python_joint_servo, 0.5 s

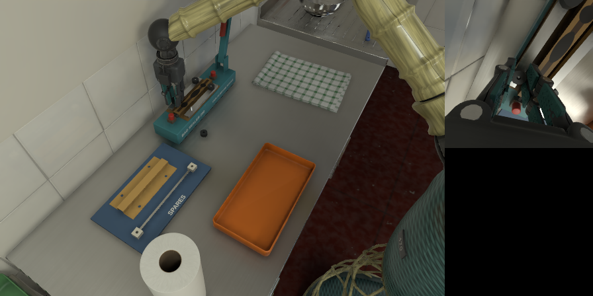R joints 131 32 25 81 -46 -64 -68, 860 -379 91, -1 0 -100, -100 7 1, 21. Torso joints 607. Base. Camera 520 365 832, 15 -60 -78, -97 -23 -1
arm.servo_j([2.279, 0.563, 0.443, 1.407, -0.796, -1.121, -1.191])
arm.gripper.move(0.021)
torso.move(0.607)
base.move(0.000, 0.000, 0.000)

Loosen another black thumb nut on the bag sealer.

arm.servo_j([2.266, 0.591, 0.486, 1.410, -0.834, -1.140, -1.343])
arm.gripper.move(0.015)
